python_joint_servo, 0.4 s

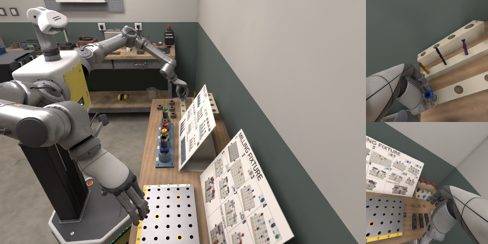R joints 46 133 -61 108 -81 43 -141, 413 -617 294, 0 0 -100, 81 -59 0, 104, tips 9 -10 133, 25 112 135, 7 113 135, -11 113 131. L joints 80 78 -105 88 -114 32 -121, 657 442 41, 0 0 -100, -98 -19 0, 18, tips 16 -33 134, 25 -67 136, 7 -68 136, -11 -61 132. Torso joints 687. Base. Camera 524 -953 735, 8 83 -55, 100 -10 0
right.servo_j([0.795, 2.323, -1.066, 1.890, -1.422, 0.759, -2.467])
right.gripper.move(0.104)
right.move_thumb(0.009, -0.010, 0.133)
right.move_index(0.025, 0.112, 0.135)
right.move_middle(0.007, 0.113, 0.135)
right.move_ring(-0.011, 0.113, 0.131)
left.servo_j([1.399, 1.356, -1.830, 1.531, -1.990, 0.552, -2.109])
left.gripper.move(0.018)
left.move_thumb(0.016, -0.033, 0.134)
left.move_index(0.025, -0.067, 0.136)
left.move_middle(0.007, -0.068, 0.136)
left.move_ring(-0.011, -0.061, 0.132)
torso.move(0.687)
base.move(0.000, 0.000, 0.000)

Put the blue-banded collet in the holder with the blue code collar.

right.servo_j([0.794, 2.322, -1.065, 1.889, -1.422, 0.759, -2.466])
left.servo_j([1.482, 1.368, -1.797, 1.641, -1.972, 0.667, -2.105])
left.gripper.move(0.003)
left.move_thumb(0.016, -0.042, 0.132)
left.move_index(0.024, -0.063, 0.134)
left.move_middle(0.007, -0.066, 0.135)
